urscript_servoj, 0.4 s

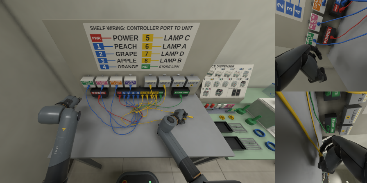R joints -10 14 -23 101 -60 -79 38, 458 -346 18, -8 -76 -65, 92 -30 24, 0, tips 15 34 107, 25 56 110, 6 44 67, -13 40 59. L joints -11 14 4 131 -3 -66 -21, 497 402 141, 29 52 -81, -95 25 -18, 16, tips 17 -24 108, 26 -68 109, 6 -44 75, -13 -40 66. Torso joints 703. Base. Camera 132 -2 621, 71 -2 -70, -3 -100 0
servoj([-0.1751, 0.2408, -0.4055, 1.7654, -1.0393, -1.3843, 0.6636]) # right
rq_move(255) # right
set_thumb([0.015, 0.034, 0.107]) # right
set_index([0.025, 0.056, 0.110]) # right
set_middle([0.006, 0.044, 0.067]) # right
set_ring([-0.013, 0.040, 0.059]) # right
servoj([-0.1919, 0.2498, 0.0734, 2.2789, -0.0489, -1.1448, -0.3694]) # left
rq_move(213) # left
set_thumb([0.017, -0.024, 0.108]) # left
set_index([0.026, -0.068, 0.109]) # left
set_middle([0.006, -0.044, 0.075]) # left
set_ring([-0.013, -0.040, 0.066]) # left
set_torso([0.703])
set_base([0.000, 0.000, 0.0000])

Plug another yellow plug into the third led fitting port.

servoj([-0.1743, 0.2395, -0.4047, 1.7700, -1.0384, -1.3871, 0.6573]) # right
set_thumb([0.019, 0.042, 0.103]) # right
set_index([0.024, 0.046, 0.103]) # right
set_middle([0.006, 0.044, 0.063]) # right
set_ring([-0.013, 0.041, 0.057]) # right
set_thumb([0.017, -0.023, 0.108]) # left
set_middle([0.006, -0.044, 0.074]) # left
set_ring([-0.013, -0.041, 0.066]) # left
set_base([0.000, 0.000, 0.0003])
